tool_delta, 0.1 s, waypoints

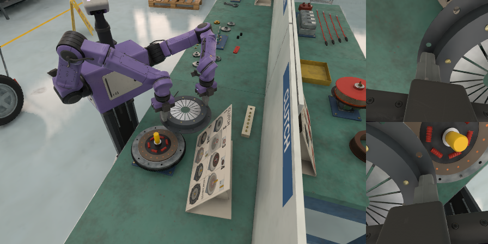R -108 725 717, -4 100 -1, -89 -4 -46, 0. L 96 725 821, 2 100 2, -89 2 -46, 0. Base. Camera 927, -2 73 69, 100 2 0

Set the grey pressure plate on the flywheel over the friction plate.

R497492490506501499500 L497509491496502499500 B499500467
